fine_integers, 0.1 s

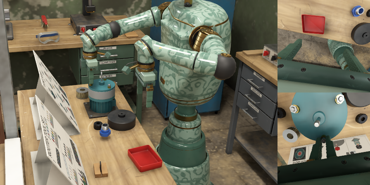R 512 -24 166, 0 0 -100, -5 100 0, 12. L 372 383 263, 0 0 -100, 0 -100 0, 110. Base. Camera 822 1706 979, -27 -85 -45, -96 29 4
51191,-2401,16606,846,-31374,-73,1206,37218,38267,26289,-31386,10,68,11000,0,0,0

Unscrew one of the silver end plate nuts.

51173,-2467,16549,8042,-30447,-91,6,37200,38237,26309,-31379,10,61,11000,-1,-17,-1
